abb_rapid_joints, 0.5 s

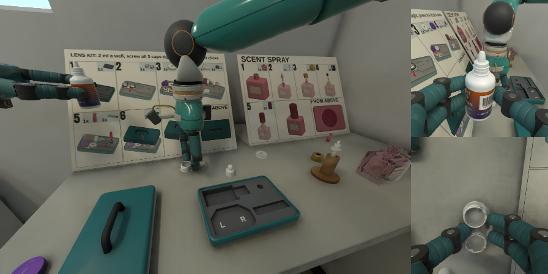R joints 101 42 -91 96 89 -71 72, 471 -60 19, 0 0 -100, 100 6 0, 18, tips 0 -18 146, 12 17 147, -12 17 147. L joints 107 74 -120 95 -150 -54 -42, 501 131 184, 6 -98 -18, -100 -6 -1, 26, tips 0 22 145, 12 -21 146, -12 -21 146. Torso joints 445. Base. Head -14 26. Camera 194 -23 217, 87 -22 -44, -25 -97 0
T_ROB_R: MoveAbsJ [101.2,42.2,-91.5,95.8,89.2,-71.1,71.5], vmax, fine, tool0;
T_ROB_R: g_MoveTo 17.7;
T_ROB_R: Set_thumb [0.0,-17.7,145.8];
T_ROB_R: Set_index [11.5,17.1,146.9];
T_ROB_R: Set_middle [-11.5,17.1,146.9];
T_ROB_L: MoveAbsJ [106.7,74.4,-119.6,94.9,-149.6,-54.3,-42.1], vmax, fine, tool0;
T_ROB_L: g_MoveTo 25.6;
T_ROB_L: Set_thumb [0.0,21.8,145.1];
T_ROB_L: Set_index [11.5,-21.0,146.3];
T_ROB_L: Set_middle [-11.5,-20.9,146.3];
Set_torso [445.4];
Set_base [0.0,0.0,0.0];
Set_head [-14.2,25.8];

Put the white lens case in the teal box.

T_ROB_R: MoveAbsJ [106.1,45.7,-89.9,100.3,93.4,-74.2,73.2], vmax, fine, tool0;
T_ROB_R: g_MoveTo 2.8;
T_ROB_R: Set_thumb [0.0,-8.0,142.1];
T_ROB_R: Set_index [11.5,9.9,144.2];
T_ROB_R: Set_middle [-11.5,9.9,144.3];
T_ROB_L: MoveAbsJ [107.0,74.6,-119.6,95.1,-149.6,-54.2,-42.0], vmax, fine, tool0;
T_ROB_L: g_MoveTo 11.2;
T_ROB_L: Set_thumb [0.0,9.4,140.6];
T_ROB_L: Set_index [11.5,-11.9,143.3];
T_ROB_L: Set_middle [-11.5,-10.2,142.7];
Set_head [-14.3,25.7];
